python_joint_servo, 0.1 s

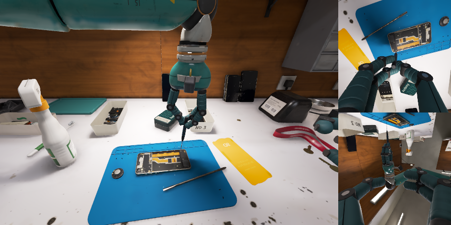R joints -15 49 3 120 -40 44 -5, 338 -223 932, 50 87 0, -87 50 -1, 33, tips 0 -26 130, 12 25 131, -12 24 131. L joints 88 19 -68 75 -104 91 149, 479 -48 871, 0 1 -100, 21 98 1, 0, tips 0 9 145, 12 -7 147, -12 3 143. Torso joints 470. Base. Head -1 29. Camera 199 -1 1047, 88 -1 -48, -1 -100 0
right.servo_j([-0.254, 0.861, 0.047, 2.088, -0.702, 0.766, -0.095])
right.gripper.move(0.033)
right.move_thumb(0.000, -0.026, 0.130)
right.move_index(0.012, 0.025, 0.131)
right.move_middle(-0.012, 0.024, 0.131)
left.servo_j([1.531, 0.335, -1.183, 1.303, -1.821, 1.593, 2.607])
left.gripper.move(0.000)
left.move_thumb(0.000, 0.009, 0.145)
left.move_index(0.012, -0.007, 0.147)
left.move_middle(-0.012, 0.003, 0.143)
torso.move(0.470)
base.move(0.000, 0.000, 0.000)
head.move(-0.010, 0.498)

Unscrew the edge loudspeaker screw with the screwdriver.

right.servo_j([-0.254, 0.861, 0.047, 2.087, -0.702, 0.766, -0.095])
right.gripper.move(0.034)
right.move_middle(-0.012, 0.025, 0.131)
left.servo_j([1.550, 0.347, -1.217, 1.315, -1.788, 1.569, 2.132])
left.move_thumb(0.000, -0.002, 0.140)
left.move_index(0.012, 0.010, 0.139)
left.move_middle(-0.012, 0.006, 0.142)
head.move(-0.010, 0.495)
